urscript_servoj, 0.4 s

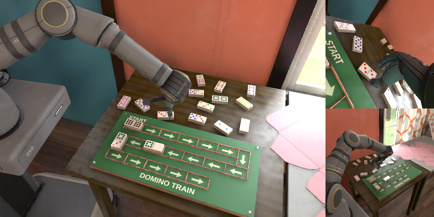R joints -41 65 -42 75 -98 -75 55, 503 230 39, 0 0 -100, -19 98 0, 39, tips 12 14 105, 18 65 106, 4 65 105. Torso joints 505. Base. Camera 610 -351 637, -15 69 -71, 98 20 -2
servoj([-0.7186, 1.1332, -0.7327, 1.3024, -1.7137, -1.3105, 0.9640])
rq_move(132)
set_thumb([0.012, 0.014, 0.105])
set_index([0.018, 0.065, 0.106])
set_middle([0.004, 0.065, 0.105])
set_torso([0.505])
set_base([0.000, 0.000, 0.0000])

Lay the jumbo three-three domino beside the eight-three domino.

servoj([-0.7055, 1.1756, -0.7123, 1.2830, -1.6949, -1.2880, 0.9462])
rq_move(160)
set_thumb([0.012, 0.020, 0.105])
set_index([0.017, 0.059, 0.106])
set_middle([0.004, 0.060, 0.105])
set_base([0.000, 0.000, -0.0004])
